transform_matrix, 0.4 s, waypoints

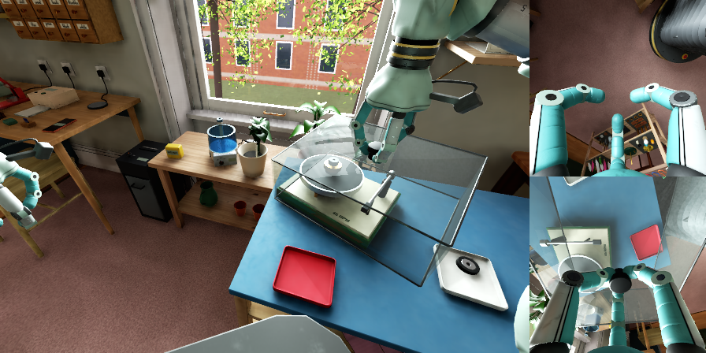R 398 -332 302, 0 0 -100, 0 100 0, 14, tips 0 -12 143, 14 9 145, -14 9 145. L 512 316 209, 0 0 -100, -70 -72 1, 40, tips 0 28 133, 24 -14 133, -24 -14 133. Base. Head -17 38. Camera 109 -25 533, 75 -23 -62, -29 -96 0
right matrix: -1.000 0.003 0.000 0.398 0.003 1.000 -0.003 -0.332 0.000 -0.003 -1.000 0.302; gripper: 0.014; thumb: 0.000 -0.012 0.143; index: 0.014 0.009 0.145; middle: -0.014 0.009 0.145
left matrix: 0.715 -0.699 -0.004 0.512 -0.699 -0.715 -0.004 0.316 0.001 0.006 -1.000 0.209; gripper: 0.040; thumb: 0.000 0.028 0.133; index: 0.024 -0.014 0.133; middle: -0.024 -0.014 0.133
base: 0.000 0.000 0.000
head: -0.298 0.664

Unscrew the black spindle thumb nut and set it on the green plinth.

right matrix: -1.000 0.003 0.000 0.398 0.003 1.000 -0.002 -0.333 0.000 -0.002 -1.000 0.304; gripper: 0.046; thumb: 0.000 0.022 0.116; index: -0.032 -0.016 0.086; middle: 0.032 -0.015 0.090
left matrix: 0.715 -0.699 -0.004 0.512 -0.699 -0.715 -0.004 0.316 0.000 0.005 -1.000 0.209; thumb: 0.000 0.027 0.132
base: 0.000 0.000 -0.121
